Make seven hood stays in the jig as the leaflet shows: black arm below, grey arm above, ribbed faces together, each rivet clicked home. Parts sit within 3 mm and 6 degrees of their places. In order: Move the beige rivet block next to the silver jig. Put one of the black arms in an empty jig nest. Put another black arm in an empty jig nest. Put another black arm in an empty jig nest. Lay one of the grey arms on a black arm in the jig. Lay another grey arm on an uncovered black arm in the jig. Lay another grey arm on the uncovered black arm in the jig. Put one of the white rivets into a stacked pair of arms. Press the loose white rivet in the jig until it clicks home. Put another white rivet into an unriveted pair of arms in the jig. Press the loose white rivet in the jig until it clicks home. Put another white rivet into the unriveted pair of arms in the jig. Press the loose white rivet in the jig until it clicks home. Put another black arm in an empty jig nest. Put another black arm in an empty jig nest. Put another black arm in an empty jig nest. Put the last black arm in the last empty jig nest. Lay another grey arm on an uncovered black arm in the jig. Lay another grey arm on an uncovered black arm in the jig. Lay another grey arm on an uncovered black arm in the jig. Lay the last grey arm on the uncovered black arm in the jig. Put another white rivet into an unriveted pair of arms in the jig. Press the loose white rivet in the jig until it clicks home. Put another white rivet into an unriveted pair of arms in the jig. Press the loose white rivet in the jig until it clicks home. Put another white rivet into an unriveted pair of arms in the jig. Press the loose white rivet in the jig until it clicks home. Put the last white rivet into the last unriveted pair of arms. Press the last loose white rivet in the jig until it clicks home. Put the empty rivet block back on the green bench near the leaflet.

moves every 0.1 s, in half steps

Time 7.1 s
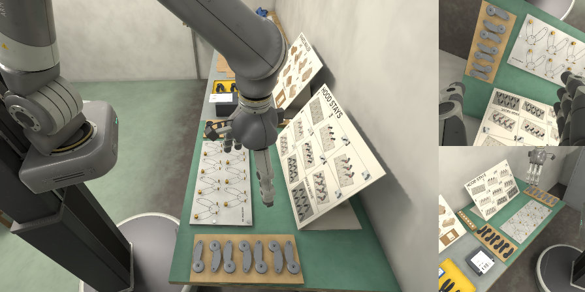C543 R517606342500600500470500595152t500408676i530590678m500590678r470590678e436481357

Rt500501500i500499500m500499500r500499500
R496500505500510500500t500509500i500491500m500491500r500491500
R494502511500524500500t500512500i500488500m500488500r500488500
R491504518500538500500t500511499i500489499m500489499r500489499
R487504523500548500500t500508499i500490499m500490499r500490499
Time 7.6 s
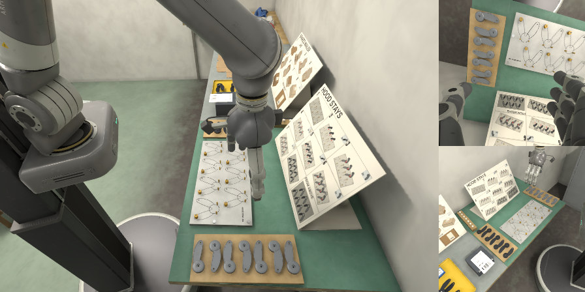C543 R515606344500600500487500599136t500419676i530578678m500578678r470578678e435481359

R482504529500560500500t500507500i500489500m500489500r500489500
R478506534500574500500t500506500i500488500m500488500r500488500
R476508537500580500500t500507500i500488500m500488500r500488500
R476506537500582500500t500507499i500488500m500488500r500488500
R476506537500582500500t500508499i500488500m500488500r500488500
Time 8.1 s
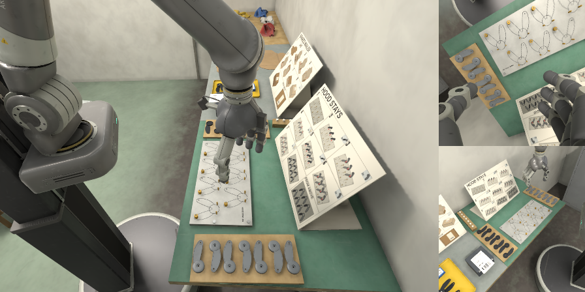C543 R509608354500600500561500580106t500430676i530559678m500559678r470559678e431479364

R476506537500582500500t500509500i500488500m500488500r500488500
R477508538502584501500t500510500i500488500m500488500r500488500
R477508538502584501500t500511500i500488500m500488500r500488500
R477506535500582500500t500511500i500488500m500488500r500488500
R476506537500582500500t500511500i500488500m500488500r500488500
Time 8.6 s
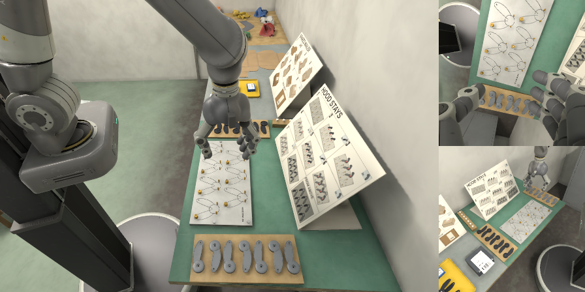C543 R502610365500600500599500511074t500444676i530541678m500541678r470541678e427477369

R475508539500584500500t500510500i500495500m500495500r500495500
R476506537500584500500t500512500i500495500m500495500r500495500
R476506537500582500500t500512500
R476506537500582500500t500512500
R476508537501584498500t500502500i500498500m500498500r500498500
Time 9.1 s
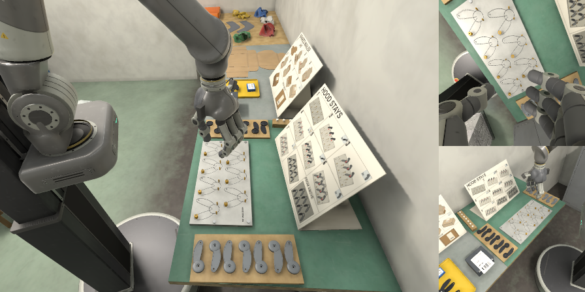C543 R496612375500600499577499436051t500459676i530534678m500534678r470534678e423476373

R476508537501584498500t500508498i500495499m500495499r500495499
R473506537502582501500t500502500i500499500m500499500r500499500
R476506537502580501500t500508498i500497499m500497499r500497499
R478508534500574500500t500501500i500503500m500503500r500503500
R480506528500566500500
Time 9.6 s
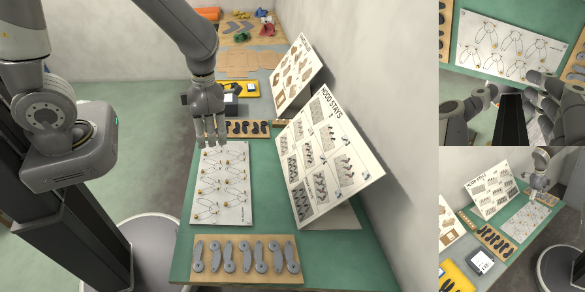C543 R489614385500600500512500401044t500465675i530532677m500532677r470532677e419476375

R484504523500552500500t500499501
R488502518500540500500
R493502512500526500500
hold
hold
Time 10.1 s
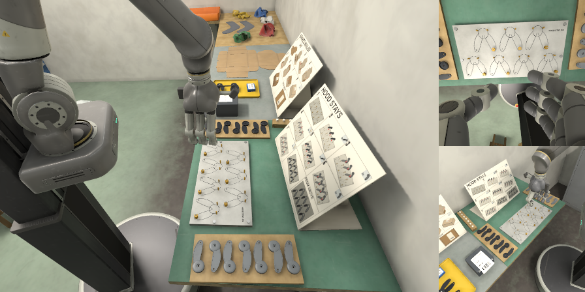C543 R487615388500600499485500401047t500464676i530534678m500534678r470534678e418475376

hold
B500500502
B500500508
B500500517
B500500526
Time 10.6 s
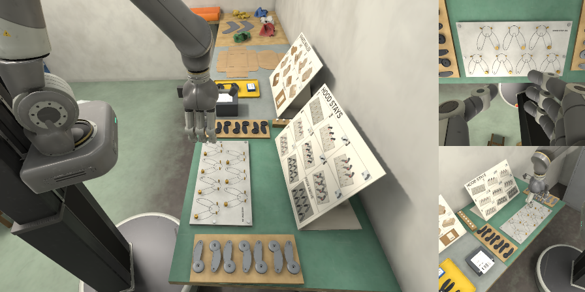C543 R486615392500600500489500401047t500464676i530534678m500534678r470534678e418475377

B500500533
B500500540
R499500502 B500500547
B500500554
B500500560
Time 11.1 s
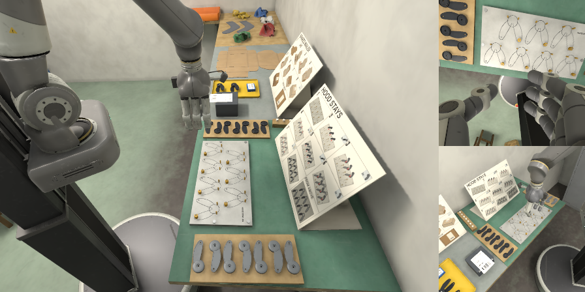C543 R478615410500600500507500400047t500464676i530534678m500534678r470534678e415475383

B500500565
B500500570
B500500574
B500500577
B500500579
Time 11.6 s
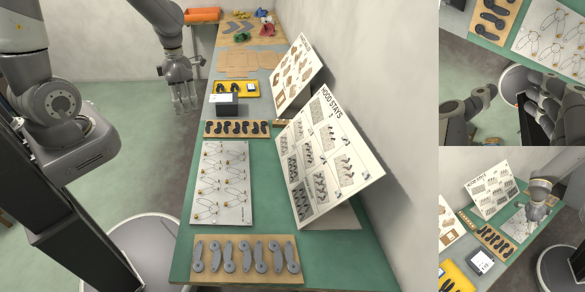C543 R461615435500600500535500406047t500464676i530534678m500534678r470534678e408475391

B500500580
R499498502 B500500581
B500500581
R500500500 B500500580
B500500577
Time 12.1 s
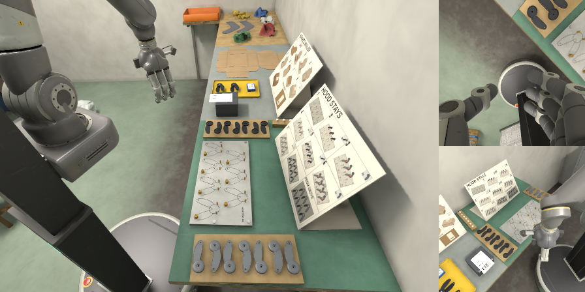C543 R435615456500600500562499421047t500464676i530534678m500534678r470534678e397475397

B500500574
B500500571
B500500567
B500500561
B500500555
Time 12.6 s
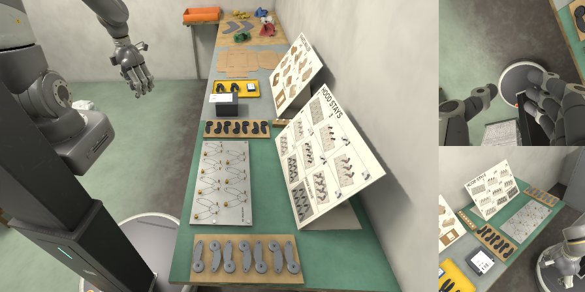C543 R409615466501600500580499440047t500464676i530534678m500534678r470534678e387475400

B500500549
B500500542
R503500500 B500500534
B500500527
B500500519
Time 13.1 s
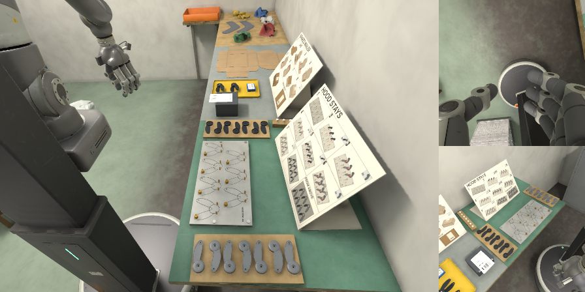C543 R395615469501600500587500451047t500464676i530534678m500534678r470534678e381475401

B500500511
B503500504
B513500500
R502500501 B528500499
B542500499
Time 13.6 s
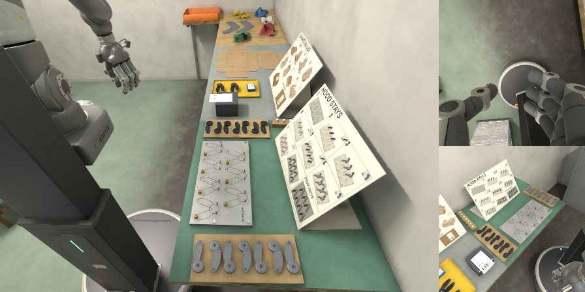C543 R394614475500600501588500452047t500464676i530534678m500534678r470534678e381475407

B548500500
B547500500
B539500500
B525500500
B510500499
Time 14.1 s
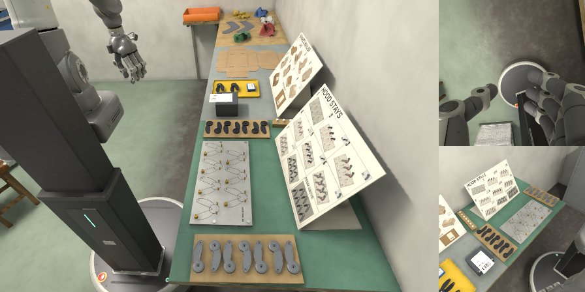C543 R395615498500600499588499452047t500464676i530534678m500534678r470534678e382475429

B501500495
B499500487
B500500478
B500500470
R503500500500502500500 B500500463
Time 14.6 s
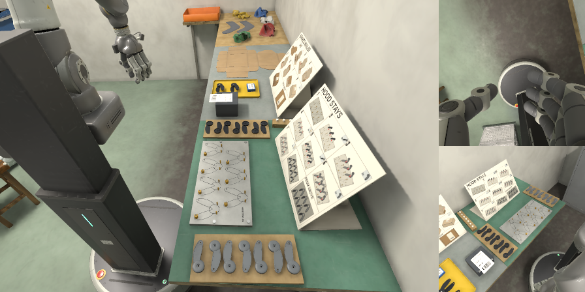C543 R403615496501600500584499446047t500464676i530534678m500534678r470534678e385475429

B500500456
B500500449
B500500443
B500500437
B500500432
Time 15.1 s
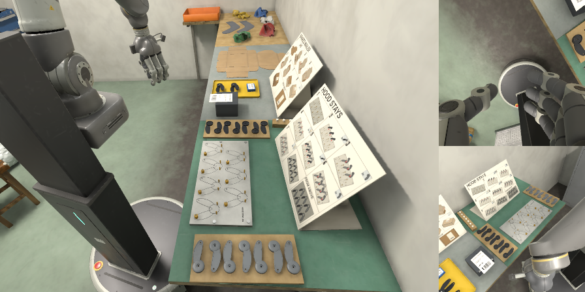C543 R426615489501600500570499428047t500464676i530534678m500534678r470534678e393475428

B500500428
B500500425
R501500498 B500500422
B500500420
B500500419
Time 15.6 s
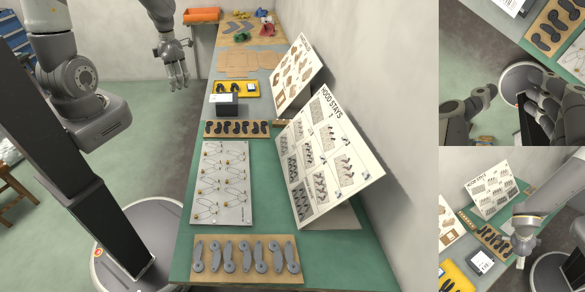C543 R451615475500600500548500412047t500464676i530534678m500534678r470534678e403475424

B500500419
B500500419
B500500421
B500500423
B500500426
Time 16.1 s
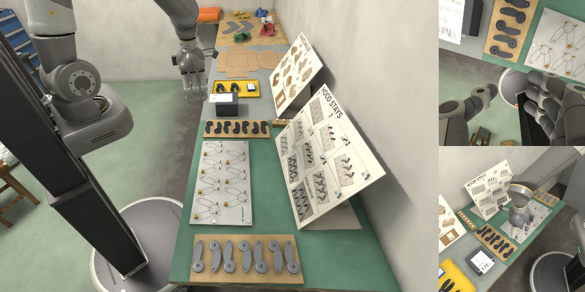C543 R475615447500600500516500401047t500464676i530534678m500534678r470534678e412475416

B500500430
B500500435
B500500440
B500500446
R499500502 B500500452
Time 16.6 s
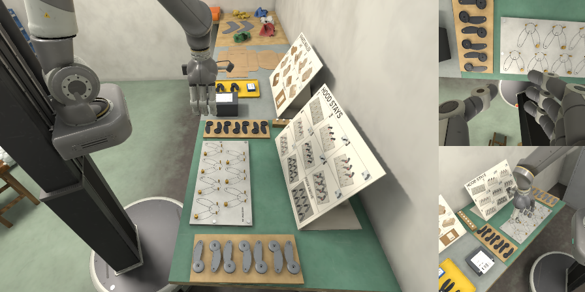C543 R486615425500600500493500400047t500464676i530534678m500534678r470534678e418475408

B500500459
B500500466
B500500474
B500500482
R500500503 B500500491
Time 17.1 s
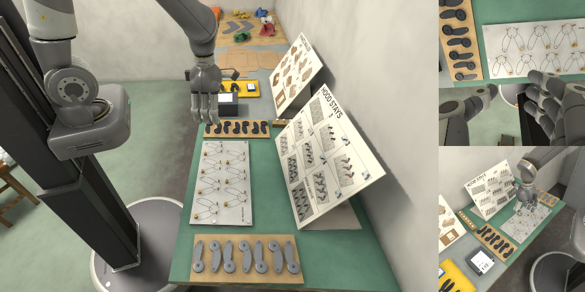C543 R489615414500600500483500402047t500464676i530534678m500534678r470534678e420475404

hold
hold
hold
hold
R500504500
R500516500e500516500
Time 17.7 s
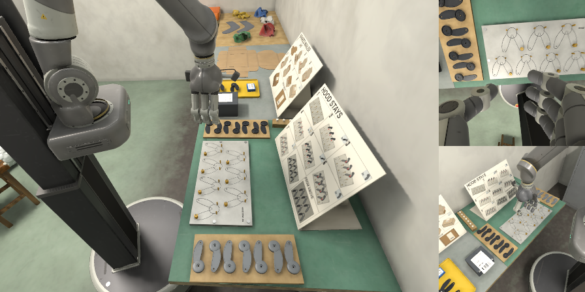C543 R489616414500600499483500402047t500464676i530534678m500534678r470534678e420475404

R500532500e498534499
R500544500e500544500
R500546500e502544501
R500542500e500542500
R500528500e495534496
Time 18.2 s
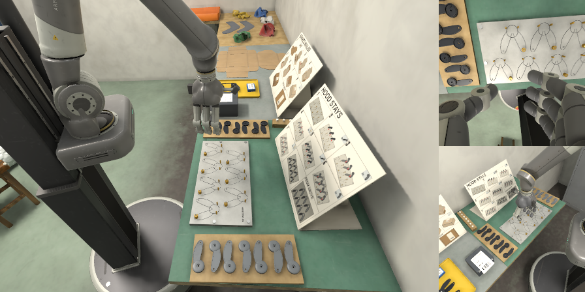C543 R489627414500600499483499402047t500464676i530534678m500534678r470534678e420486404

hold
hold
R501500498
hold
hold
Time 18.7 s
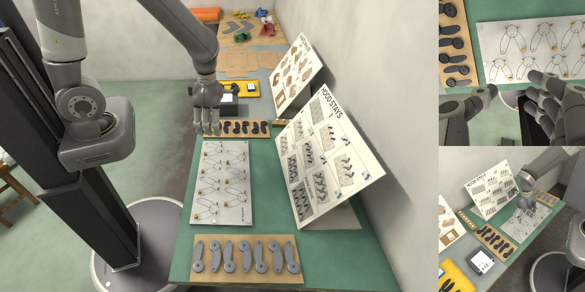C543 R489628414500600499483500402047t500464676i530534678m500534678r470534678e420488404

R514502511
R534504525
R557508540497500500500
R573510553
R584512562497500500500
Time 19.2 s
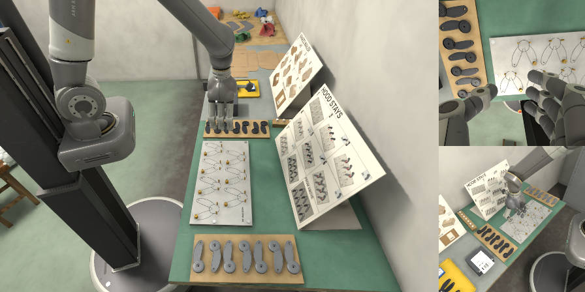C543 R503630424500600498482498402047t500464676i530534678m500534678r470534678e430492411

R595516567497498500500
R598520570497498500500
R598520570
R596522569498500499500
R596524569497500498500
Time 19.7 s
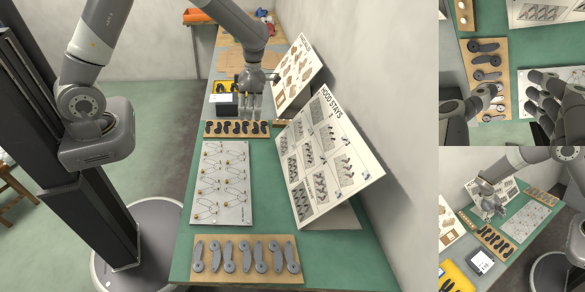C543 R529635443498600494483494402047t500464676i530534678m500534678r470534678e450507426

R596530569497500498500
R595534567498498499500
R588538562498498499500
R581542556
R562544544500500497500
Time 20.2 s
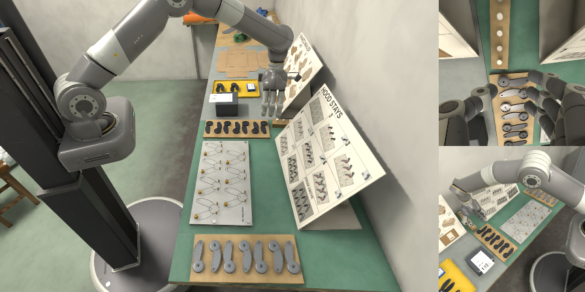C543 R553646461498600491484491402047t500464676i530534678m500534678r470534678e468532438

R543540529
R526534516
R513526506
R504516501
hold
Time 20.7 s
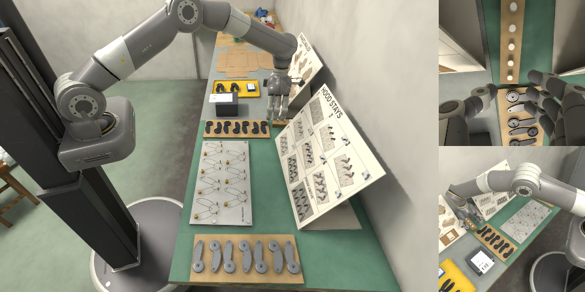C543 R558653464498600491484491402047t500464676i530534678m500534678r470534678e474543441

hold
hold
R501524498
R503546500
R503548500
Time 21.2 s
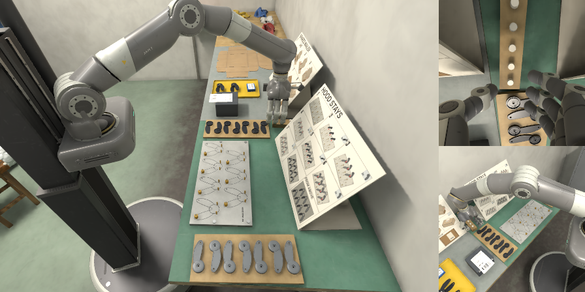C543 R558658464499600492484491402047t500464676i530534678m500534678r470534678e475546441

R501534498
R499516492500498500500
R497504485500494500500
R496500482500492500500
R498500483500492500500
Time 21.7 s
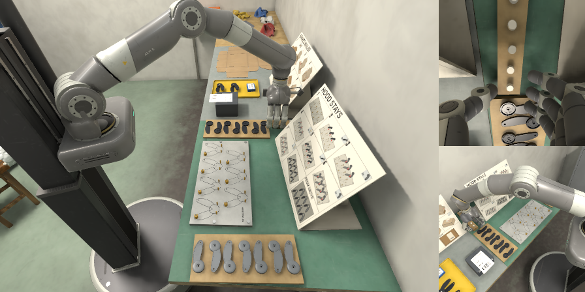C543 R558663461499600491488491401047t500464676i530534678m500534678r470534678e476547440

R500500490
hold
hold
hold
hold
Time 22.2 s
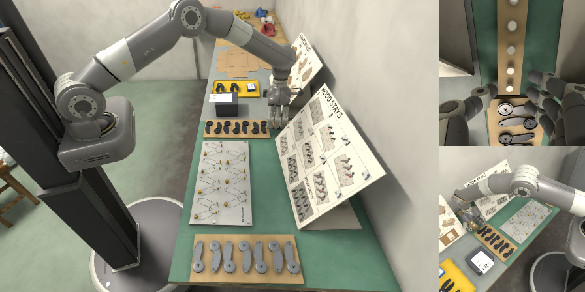C543 R558663460499600491490491401047t500463676i530534678m500534678r470534678e476547440

hold
R518502499507500498500
R538506497514500498500
R535512495513500500500
R520514498508500499500
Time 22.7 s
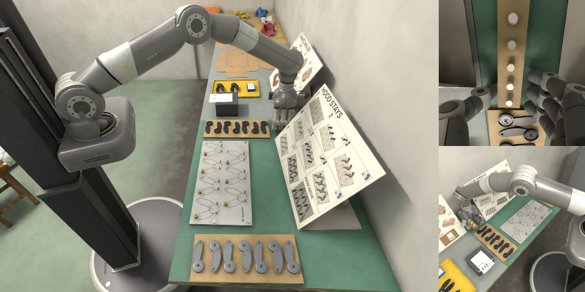C543 R564665460499600499489499401047t500464676i530534678m500534678r470534678e480550436

R508508503
R502502501
hold
Rt500504500i500497500m500497500r500497500
Rt500505500i500496500m500496500r500496500
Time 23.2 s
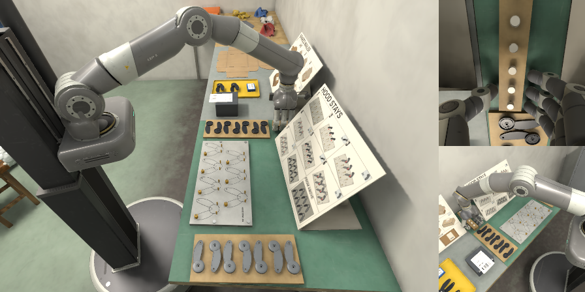C543 R565665460500600500490500401045t500465676i530533678m500533678r470533678e480551435

Rt500505500
Rt500505500i500496500m500496500r500496500
Rt500499500i500496501m500496501r500496501
hold
Rt500504499i500499500m500499500r500499500
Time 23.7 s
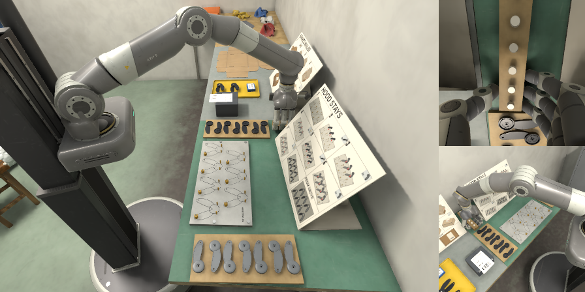C543 R565665460500600500490500401039t500467676i530528679m500528679r470528679e480551435

Rt500514496i500497498m500497498r500497498
Rt500522493i500493497m500493497r500493497
Rt500522493i500490497m500490497r500490497
Ri500489497m500489497r500488497
hold
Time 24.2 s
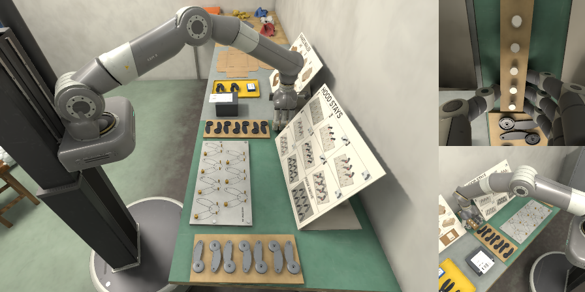C543 R565665460500600500490500401034t500471675i530529678m500529678r470529678e480551435

hold
R500484500
R498466499
R493448499
R481438498
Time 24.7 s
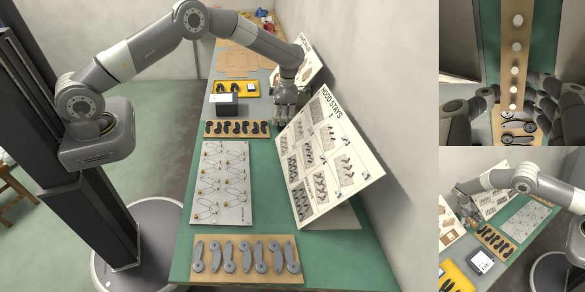C543 R564659460500600500489500401034t500471675i530529678m500529678r470529678e479547435

R455436495500498500500
R431440494500496500500
R414448493e443406488
R407458488499498502500
R406466484499496502500
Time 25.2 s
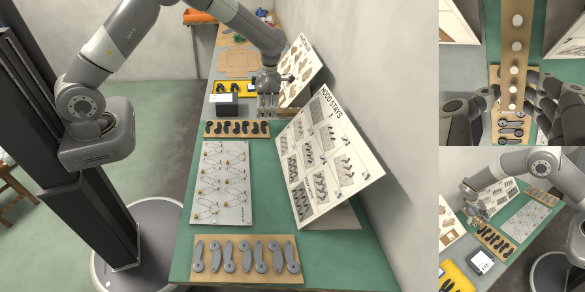C543 R543643458500600501492501400034t500471675i530529678m500529678r470529678e465523432

R402472481
R402474476499498502500
R407478469
R415482458499506502500
R423486452499518502500
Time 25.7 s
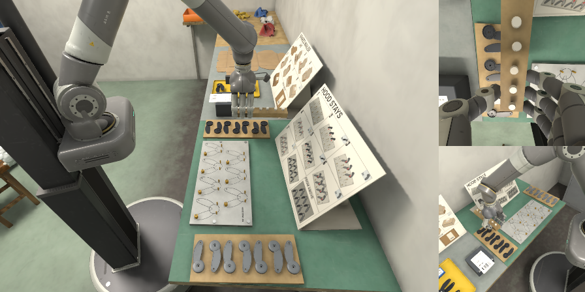C543 R517637449501600501490501401034t500471675i530529678m500529678r470529678e447505426

R441490448499530502500
R458496446499540502500
R478500441499552502500
R493504438499562502500
R510508439500566500500
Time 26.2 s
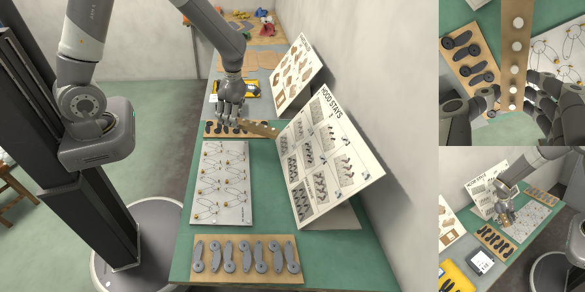C543 R510637433500600500445500417034t500471675i530529678m500529678r470529678e440499421

R524512445500566500500
R534516448499564502500
R543520450497564500500
R550524453498564499500e542530508
R553526455498560499500
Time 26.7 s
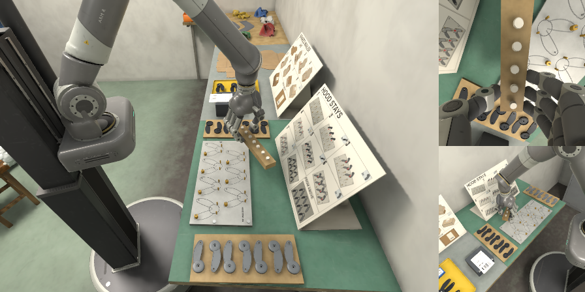C543 R521643419500600500406500465034t500471675i530529678m500529678r470529678e448505423

R554528458498554499500
R550532466500546497500
R545534472500536497500
R539534477498528499500
R528534484498518499500
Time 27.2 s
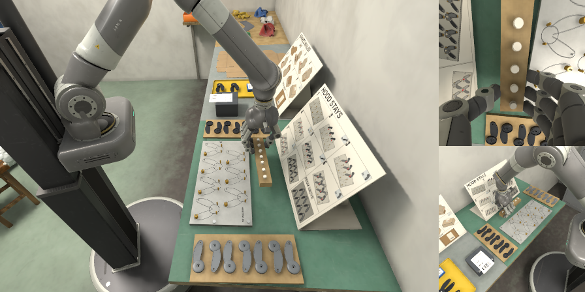C543 R534652411500600500400500502034t500471675i530529678m500529678r470529678e461516426

R520534488498510499500
R511530493500506497500
R505522497501502498500
R501512498t500518494i500488497m500488497
hold
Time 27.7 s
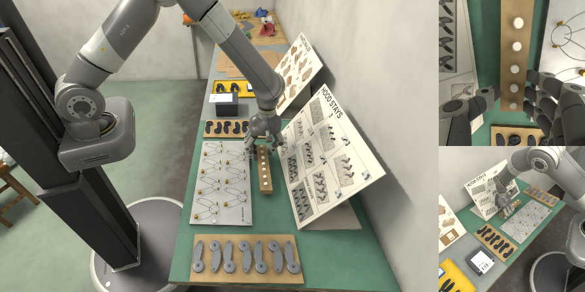C543 R536658409500600500400500505034t500471675i530529678m500529678r470529678e466521426

hold
hold
R500512500
R500524500
R500526500
R500520500
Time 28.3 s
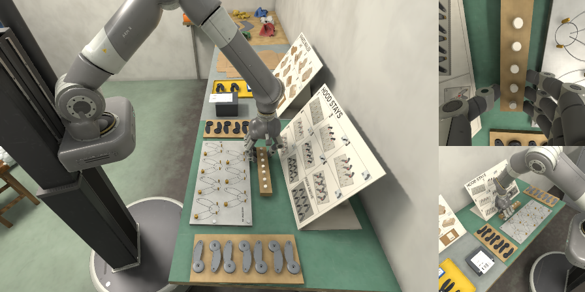C543 R536663409500600500400500505034t500471675i530529678m500529678r470529678e468524427

R498516499
R500512500t500514496i500491498m500491498r500491498
Rt500505499i500497499m500497499r500497499
Rt500499500i500501500m500501500r500501500
Rt500498500i500502500m500502500r500502500
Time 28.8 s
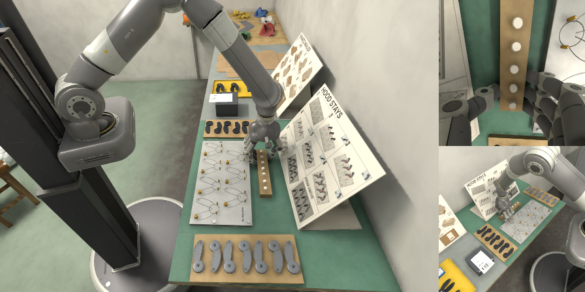C543 R536665409500600500400500505036t500470676i530529678m500529678r470529678e469525427

Rt500497500i500503500m500503500r500503500
Rt500497500i500504500m500504500r500504500
Ri500503500m500502500r500502500
Rt500498500m500501500r500501500
Rt500498500m500501500
Rt500498500r500501500
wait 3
